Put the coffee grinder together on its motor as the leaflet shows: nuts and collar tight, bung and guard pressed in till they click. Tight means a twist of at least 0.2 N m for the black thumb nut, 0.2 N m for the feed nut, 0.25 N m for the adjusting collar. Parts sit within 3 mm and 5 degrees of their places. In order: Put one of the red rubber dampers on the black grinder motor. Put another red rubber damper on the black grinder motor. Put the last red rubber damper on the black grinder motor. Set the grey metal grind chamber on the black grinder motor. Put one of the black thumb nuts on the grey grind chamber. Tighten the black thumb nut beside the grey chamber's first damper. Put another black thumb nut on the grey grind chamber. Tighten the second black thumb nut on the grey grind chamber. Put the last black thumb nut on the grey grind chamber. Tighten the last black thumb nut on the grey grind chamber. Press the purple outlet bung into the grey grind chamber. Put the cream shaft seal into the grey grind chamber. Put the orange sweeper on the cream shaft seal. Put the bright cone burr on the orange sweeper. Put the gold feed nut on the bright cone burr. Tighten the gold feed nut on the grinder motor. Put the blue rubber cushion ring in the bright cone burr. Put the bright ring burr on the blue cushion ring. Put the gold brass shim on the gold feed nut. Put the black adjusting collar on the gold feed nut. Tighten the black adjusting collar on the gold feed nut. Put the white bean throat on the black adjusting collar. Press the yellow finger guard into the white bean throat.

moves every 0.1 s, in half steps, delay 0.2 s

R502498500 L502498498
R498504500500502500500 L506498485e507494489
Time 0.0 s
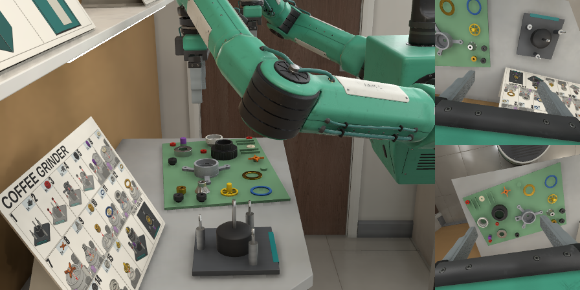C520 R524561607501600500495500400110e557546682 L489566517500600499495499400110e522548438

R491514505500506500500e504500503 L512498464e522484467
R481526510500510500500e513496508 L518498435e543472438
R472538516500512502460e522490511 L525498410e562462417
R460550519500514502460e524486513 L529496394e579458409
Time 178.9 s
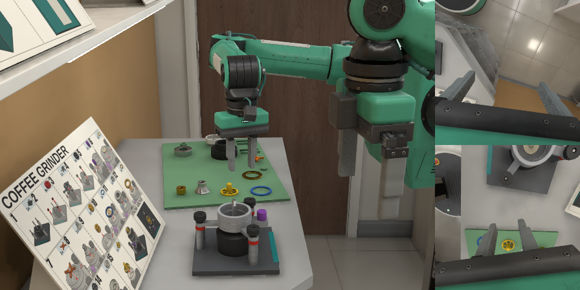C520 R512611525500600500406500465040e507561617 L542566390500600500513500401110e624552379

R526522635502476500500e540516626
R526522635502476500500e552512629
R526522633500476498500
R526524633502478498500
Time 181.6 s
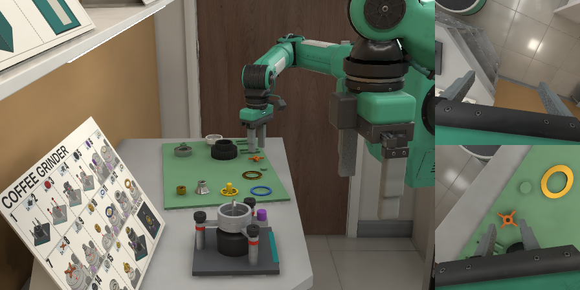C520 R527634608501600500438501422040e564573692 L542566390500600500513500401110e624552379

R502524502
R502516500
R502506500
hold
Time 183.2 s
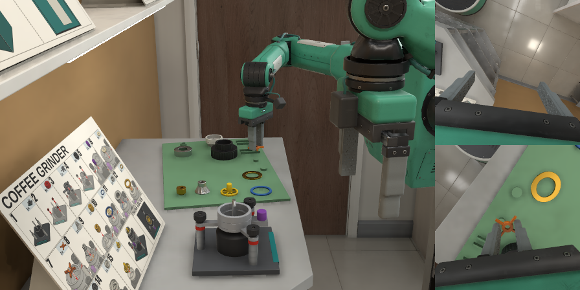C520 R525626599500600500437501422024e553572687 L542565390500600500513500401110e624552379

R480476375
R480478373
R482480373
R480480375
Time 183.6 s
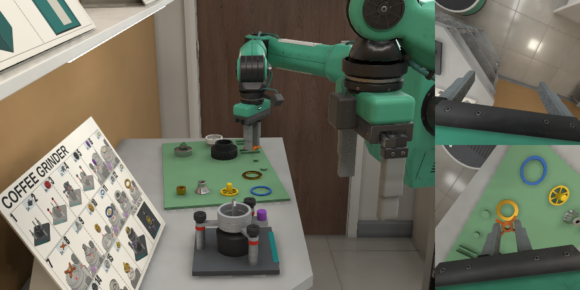C520 R520620573501600501437502422024e528568665 L541566390500600500513500401110e624552379

R480480375e430480379
R480480377e442480377
R480478375
R480478377
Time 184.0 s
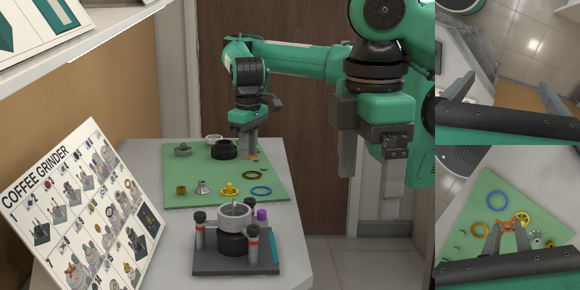C520 R516616547501600502437502422024e513564639 L542566390500600500513500401110e624552379

R480482377
R478480379
R478480379
R480480381
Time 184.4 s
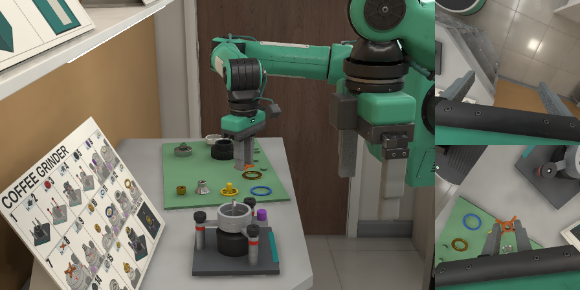C520 R511612520501600502437502422024e506562612 L542566390500600500513500401110e624552379

R480480379
R481484391
R482490407
R485498433
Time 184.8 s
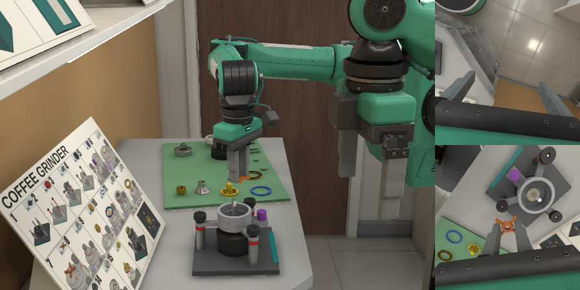C520 R507608495501600502437502422024e507560587 L542566390500600500513500401110e624552379

R490506457
R493508482
R498506496
R500500502
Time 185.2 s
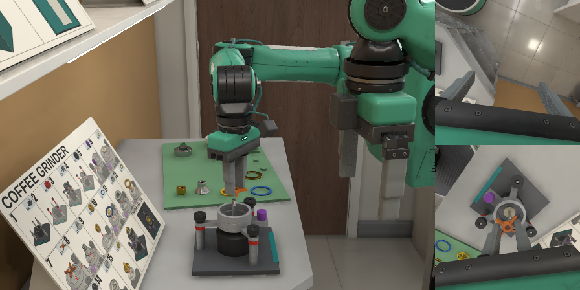C520 R505609484500600501437501422024e509560576 L542566390500600500513500401110e624552379

hold
hold
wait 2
R502498506
hold
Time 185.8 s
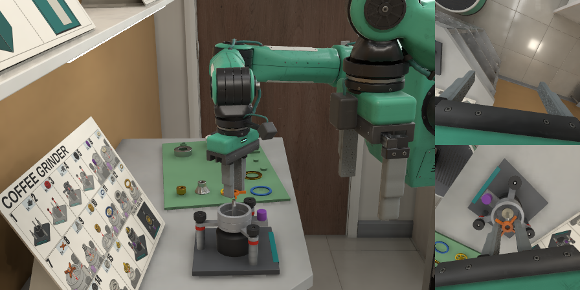C520 R505609484500600501437501422024e509560576 L542566390500600500513500401110e624552379

hold
hold
hold
R502502500
R502506500
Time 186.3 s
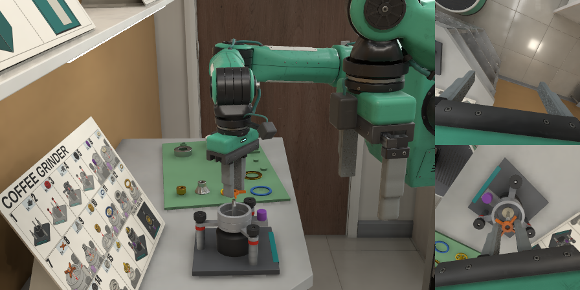C520 R505609485500600501437501422024e509560577 L542566390500600500513500401110e624552379

R502508500
R502510502
R502510502
R502510502
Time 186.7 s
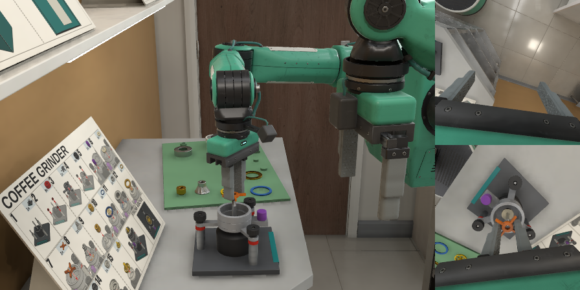C520 R505611484500600501437501422024e509561576 L542566390500600500513500401110e624552379

R502508502
R502508502
R502512502
R502512502
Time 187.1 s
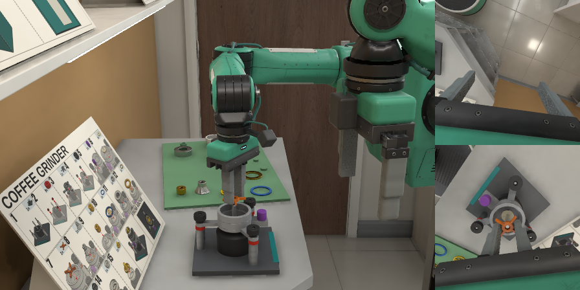C520 R505613484500600501437501422024e509562576 L542566390500600500513500401110e624552379

R502510502
R504508502
R504510502
R502510502
